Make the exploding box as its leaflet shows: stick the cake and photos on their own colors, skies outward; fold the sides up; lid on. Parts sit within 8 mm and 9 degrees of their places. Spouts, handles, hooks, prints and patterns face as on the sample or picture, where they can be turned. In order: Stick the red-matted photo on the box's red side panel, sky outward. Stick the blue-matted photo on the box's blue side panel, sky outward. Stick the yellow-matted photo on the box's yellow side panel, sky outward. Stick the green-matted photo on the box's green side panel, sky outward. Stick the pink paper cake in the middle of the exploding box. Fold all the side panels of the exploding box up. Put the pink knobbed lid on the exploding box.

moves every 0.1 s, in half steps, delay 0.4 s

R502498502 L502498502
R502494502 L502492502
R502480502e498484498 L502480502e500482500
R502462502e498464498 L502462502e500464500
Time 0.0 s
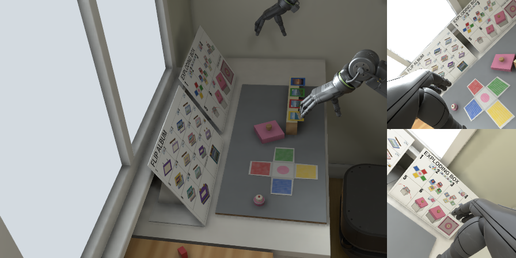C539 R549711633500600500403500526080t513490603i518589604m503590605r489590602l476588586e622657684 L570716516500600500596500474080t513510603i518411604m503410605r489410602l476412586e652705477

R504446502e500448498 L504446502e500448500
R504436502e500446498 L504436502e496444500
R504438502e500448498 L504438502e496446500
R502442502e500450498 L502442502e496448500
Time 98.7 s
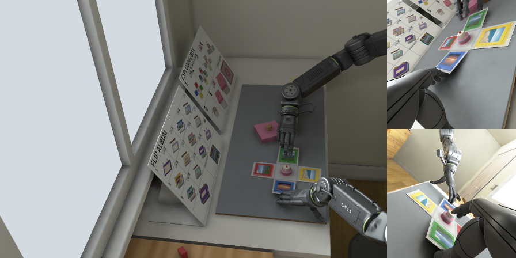C539 R555779547490590457478456413075t513506604i518592603m503594605r491539590l482533550e627722608 L554786484502600502572500431080t513531589i518390590m503389591r489389588l474394569e596716400

R497468478 L516472530536482467500
R495464472r499501502 L521468542546474464500
R492464467 L526468551550466464500
R491468461r500501502e479486496 L527472559552462465500
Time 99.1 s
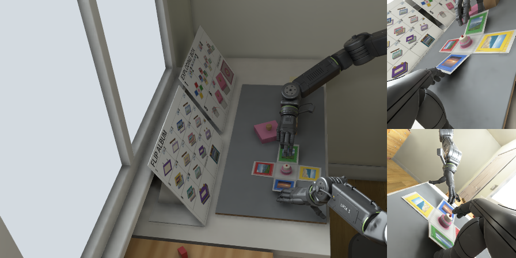C539 R554777545490590458478456413075t513505604i518592603m503594605r491540592l482533550e626721608 L555784486508599509573500432080t513531589i518390590m503389591r489389588l474394569e595715400

R491472459r500501502e477488493 L528478561552460467500
R491478459r500501502e476492489 L528482561549462474500
R491484459r500501502e478496487 L526486561542464481500
R493488463r500502502 L523490560533468488500
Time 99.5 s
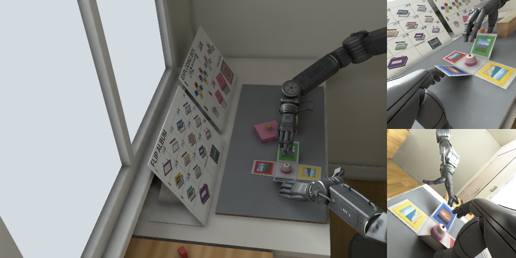C539 R553771540490590458477456413075t513505604i518592603m503594605r490541594l482533550e624719608 L559779494524589538584501445080t513531589i518390590m503389591r489389588l474394569e596715399

R494492470r500502502 L521496554523474491500
R497502474508500499500r500502502 L515504538517482494500
R497514472522500495500 L509514521519490494500
R499522474533500492500r500502502 L503522508525496493500
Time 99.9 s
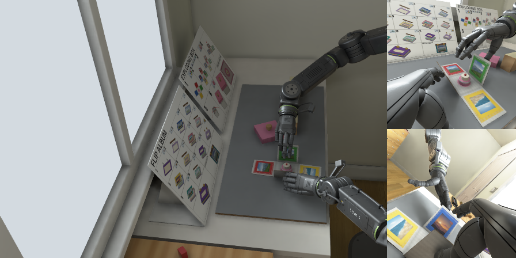C539 R551768532490590458478456413075t513505604i518592603m503594605r490543597l482533550e620717607 L563775506524571566594500466080t513531589i518390590m503389591r489389588l474394569e604725402

R498524484535500490500 L502524502533498492500
R501520494529500492500r499502502 L502520500529500492500
Rr499502502 L502510498518500496500
hold
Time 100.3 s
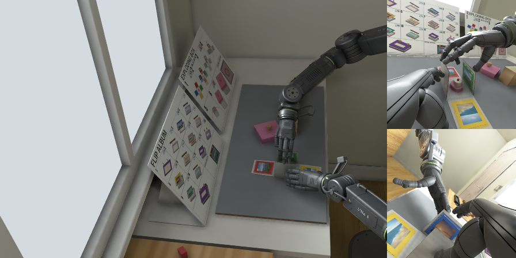C539 R550769528491593464477463410075t513505604i518592603m503594605r490545599l482533550e617716604 L565776513520561577597499475080t513531589i518390590m503389591r489389588l474394569e613735408

R502500502502500500500
hold
hold
Rt501511500i499497501m500496500
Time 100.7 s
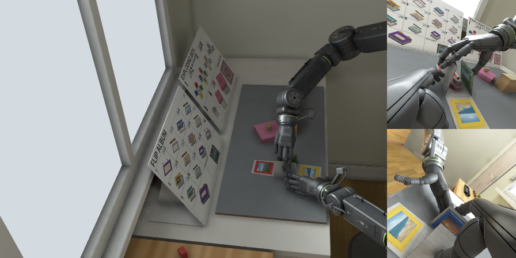C539 R550772527495598479476479405075t513505604i518593603m503594605r489548602l482533550e610711602 L565779513522547585597499476080t513531589i518390590m503389591r489389588l474394569e613735408

Rt500510501i500498501m500492502
Rt501511501i500492503m500492502
Rt501510500i500492502m500492501
Rt501511500i500495502m500492501
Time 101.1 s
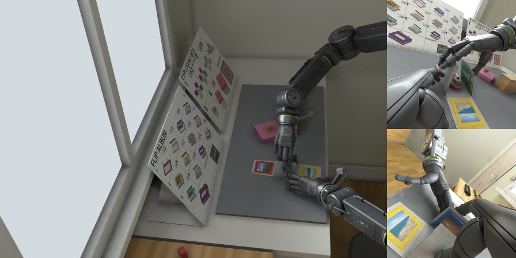C539 R550772527495598480476479405075t513506604i518593603m503594605r489548602l482533550e610710602 L565779513522547585597500476080t513531589i518390590m503389591r489389588l474394569e613735408

Rt501512499i500497501m500492501
Rt502511499i500496501m500492500
Rt502513498i500498501m500492500
Rt502514497i501501500m500493500r501500499
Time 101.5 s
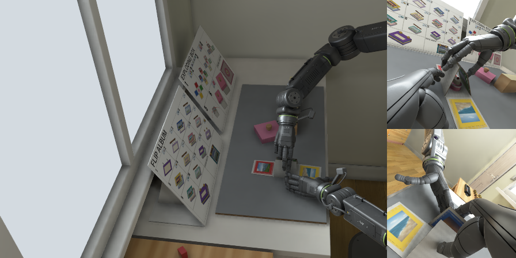C539 R550772527495598480476479405052t514519605i518584606m503584607r489548602l482533550e610710602 L565779513522547585597500476080t513531589i518390590m503389591r489389588l474394569e613735408

Rt501511497m500492499
Rt501507498
Rt500505498i499497501
hold
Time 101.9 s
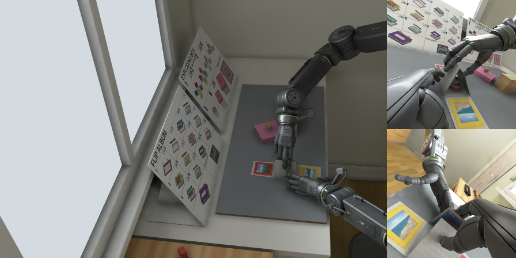C539 R550772527495598480476479405037t515530605i518583606m503576607r489549603l482533550e610710602 L565779513522547585597500475080t513531589i518390590m503389591r489389588l474394569e613735408

hold
hold
hold
hold
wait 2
